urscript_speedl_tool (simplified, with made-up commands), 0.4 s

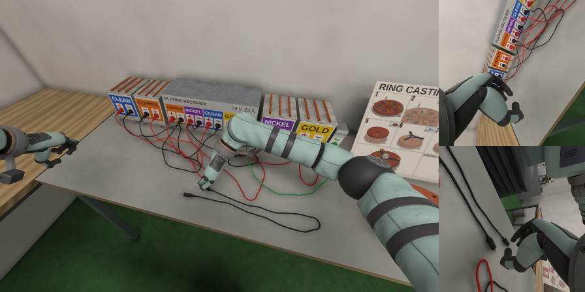R -46 456 292, -43 88 19, -41 0 -91, 9, tips 15 25 91, 15 55 92, 5 37 62. L -413 345 288, -27 96 11, -36 0 -93, 8, tips 15 -25 90, 15 -55 91, 6 -36 62. Base. Head 0 34. Camera 506, 0 72 70, 100 0 0

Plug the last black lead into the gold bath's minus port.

right: speedl(in_tool([0.024, 0.001, 0.037, 0.02, 0.00, 0.04]), a=5)
right: rq_move(206)
right: set_thumb([0.000, -0.013, 0.000])
right: set_index([0.000, 0.011, 0.000])
right: set_middle([0.000, 0.000, 0.000])
left: speedl(in_tool([0.000, 0.000, 0.000, 0.00, 0.00, 0.00]), a=5)
left: rq_move(229)
left: set_thumb([0.000, 0.000, 0.000])
left: set_index([0.000, 0.000, 0.000])
left: set_middle([0.000, 0.000, 0.000])
set_base([0.000, 0.000, 0.000])
set_head([0.00, 0.00])
